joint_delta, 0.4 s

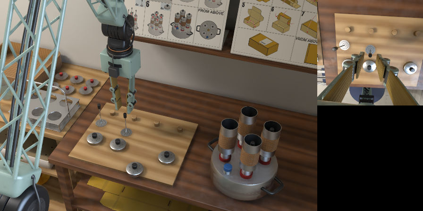R joints 1 30 120 0 30 4, 664 -6 161, 0 0 -100, -8 -100 0, 37. Torso joints 72. Camera -392 -537 1145, 72 27 -64, 34 -94 0

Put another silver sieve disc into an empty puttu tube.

R501517506502477497500
